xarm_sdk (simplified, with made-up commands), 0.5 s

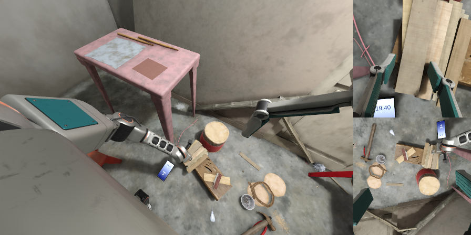R 485 -98 846, 0 0 -100, 0 100 0, 144. L 584 94 140, 33 -10 -94, -29 -96 0, 62. Camera 342 37 1039, 45 28 -85, 53 -85 0
right.set_servo_cartesian([484.8, -98.1, 845.8, 179.8, 0.0, -180.0])
right.set_gripper_position(849)
left.set_servo_cartesian([584.5, 94.4, 139.8, -180.0, -20.3, -16.9])
left.set_gripper_position(365)

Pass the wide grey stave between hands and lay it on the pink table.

right.set_gripper_position(850)
left.set_servo_cartesian([585.0, 94.8, 149.0, -179.9, -20.3, -16.9])
left.set_gripper_position(194)
